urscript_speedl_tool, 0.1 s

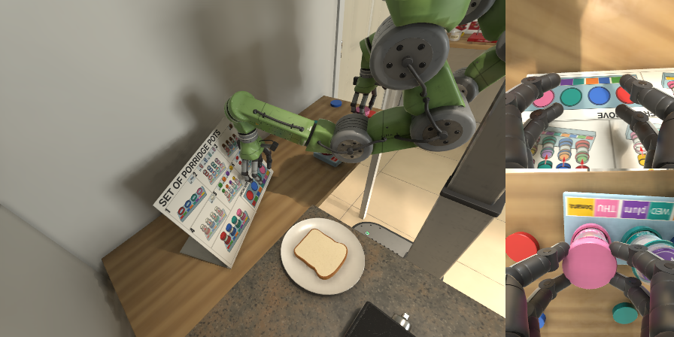R 381 571 915, 0 100 0, -71 0 -70, 38, tips 19 -27 146, 18 27 146, -18 28 146, -18 -28 146. L -73 559 590, 6 100 -3, -43 0 -90, 60, tips 19 38 146, 18 -38 146, -18 -37 146, -18 38 146. Base. Camera 673, -12 67 74, 98 17 0

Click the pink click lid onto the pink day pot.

speedl(in_tool([0.001, -0.006, 0.033, 0.00, 0.00, 0.00]), a=5) # right
rq_move(208) # right
set_thumb([0.000, 0.000, 0.000]) # right
set_index([0.000, 0.000, 0.000]) # right
set_middle([0.000, 0.000, 0.000]) # right
set_ring([0.000, 0.000, 0.000]) # right
speedl(in_tool([0.004, -0.001, -0.002, 0.00, 0.00, 0.00]), a=5) # left
rq_move(133) # left
set_thumb([0.000, 0.000, 0.000]) # left
set_index([0.000, 0.000, 0.000]) # left
set_middle([0.000, 0.000, 0.000]) # left
set_ring([0.000, 0.000, 0.000]) # left
set_base([0.000, 0.000, 0.00])
